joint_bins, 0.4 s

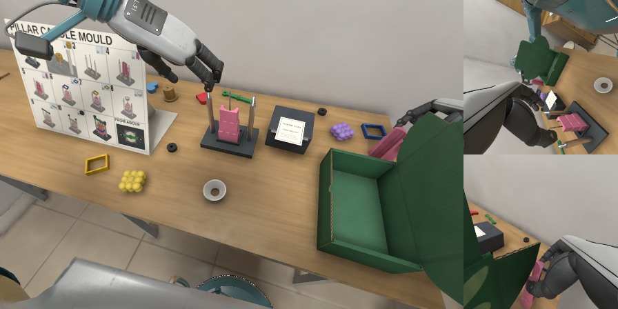R joints 45 48 -8 93 75 -80 14, 566 -330 114, -7 46 -88, 99 15 0, 25, tips 15 19 124, 15 74 125, 6 44 67. L joints 114 61 -75 124 107 -63 -36, 451 152 264, 46 -3 -89, 7 100 0, 54, tips 15 -12 124, 21 -81 125, 4 -82 125. Torso joints 230. Base. Head 12 54. Camera 172 16 454, 58 13 -81, 22 -98 0

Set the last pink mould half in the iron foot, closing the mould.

148 132 127 127 134 112 136 26 128 128 128 128 128 128 128 128 126 128 128 128 128 128 128 128 142 128 128 128 128 128 128 128 128 128 128 128 128 128 128 128
